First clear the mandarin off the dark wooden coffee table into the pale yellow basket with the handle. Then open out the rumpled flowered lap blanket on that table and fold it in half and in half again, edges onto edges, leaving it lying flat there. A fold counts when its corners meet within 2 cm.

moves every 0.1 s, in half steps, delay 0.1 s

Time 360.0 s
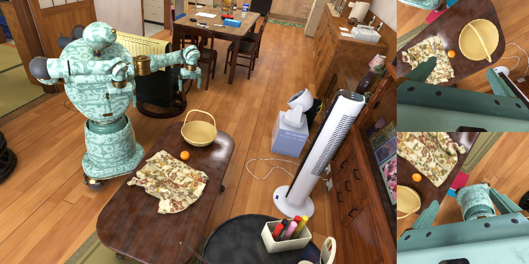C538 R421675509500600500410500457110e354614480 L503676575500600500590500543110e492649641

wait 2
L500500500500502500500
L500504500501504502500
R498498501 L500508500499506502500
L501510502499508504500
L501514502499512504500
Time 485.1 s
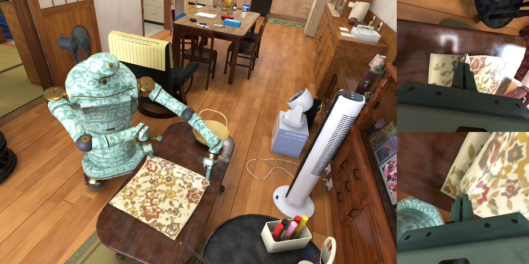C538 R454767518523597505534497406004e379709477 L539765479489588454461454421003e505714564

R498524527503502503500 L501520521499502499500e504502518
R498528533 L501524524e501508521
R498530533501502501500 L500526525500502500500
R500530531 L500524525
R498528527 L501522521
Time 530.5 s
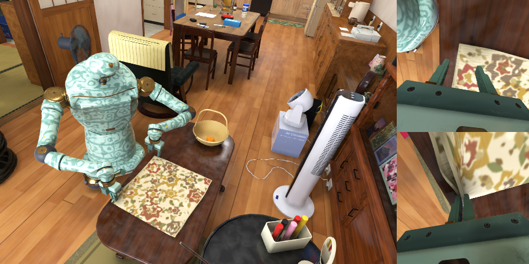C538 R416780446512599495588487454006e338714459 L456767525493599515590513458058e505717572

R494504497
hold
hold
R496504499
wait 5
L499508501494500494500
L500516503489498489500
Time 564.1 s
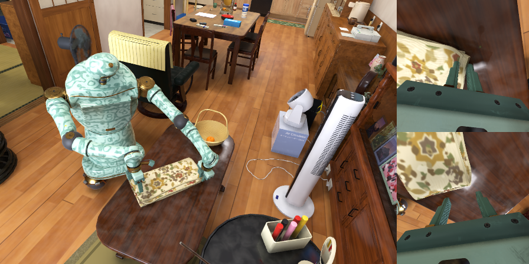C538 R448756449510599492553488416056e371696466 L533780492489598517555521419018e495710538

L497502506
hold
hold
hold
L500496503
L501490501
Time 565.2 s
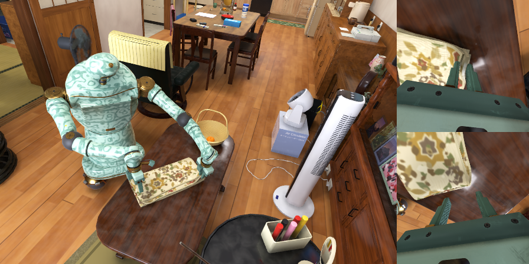C538 R448756449510599492553488416056e371696466 L531774493492599513555515418016e501713549

hold
L499500501500500500500
hold
hold
hold
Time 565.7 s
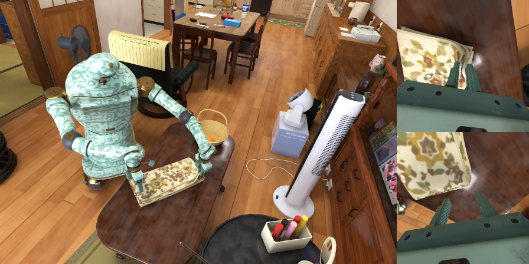C538 R448756449510599492553488416056e371696465 L530770494494599510555512417016e503713554

R506506500506506494497
R513514499511510489497 L497498503499500499500
R518522499514514483500 L497500506
R521526499517518480500 L497502506499502499500
R524530496520522477500 L497502506
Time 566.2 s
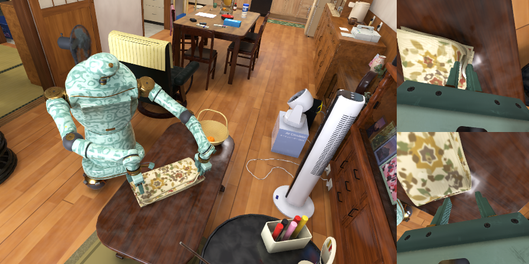C538 R451759449517599499547491412053e371699466 L529771495494599509555511417016e503713555

R524530496520522477500 L497502506497500500500
R525528497520520477500 L497502506497500500500
R524526496519518479500 L497500506
R520522497516516482500 L499500504499502499500
R514516497511514486500 L499500504
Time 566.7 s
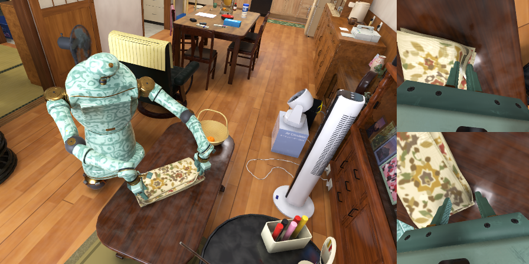C538 R457767448536592512528502404053e371706469 L529772496495600508554509417016e504714558

R509506497506508492500
R503500500503502497500
hold
hold
hold
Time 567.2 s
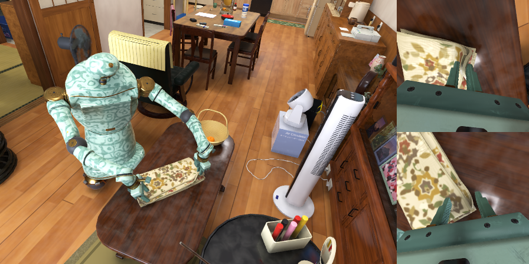C538 R460769448543589516522506403053e371709470 L528772496495600507554509416016e504714559

hold
R500510500 L499502501492500494506
R500522500 L500504503485500490500
R499530501 L500508506479500487500
R499532499 L499508504476500487500
R499528499 L499508501476500487500
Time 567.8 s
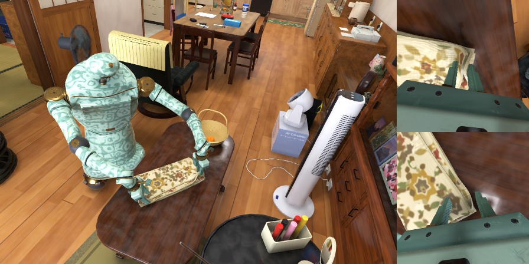C538 R459774448543589516522506403053e373710472 L528773497503600496554494416022e505716566

R499522501 L499508501480500489500
R499516501 L500508503486498491500
R500510500 L500506503489500494500
L500502500494500497500
R500500500
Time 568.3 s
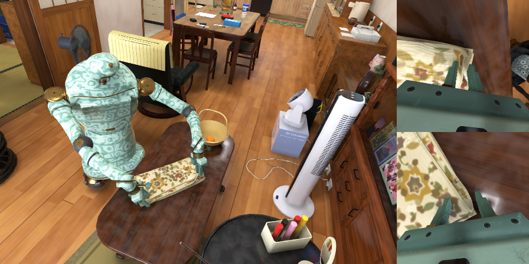C538 R459780448543589516522506403053e376711475 L528776497512597481553478418022e505718577

hold
hold
hold
R500500500 L499502501
R500502500 L497508503
R500502500 L497510503
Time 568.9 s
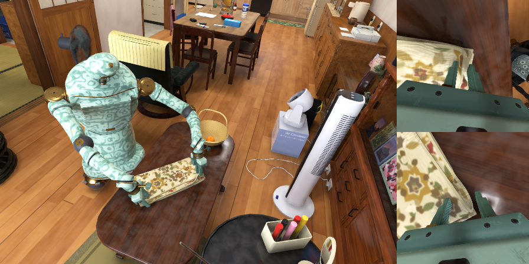C538 R460780448543589516522506403053e376711476 L528776497512597481553478418022e505718577

R500502500 L499508501
L500504500
hold
hold
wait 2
R500500500499500499460 L503500497
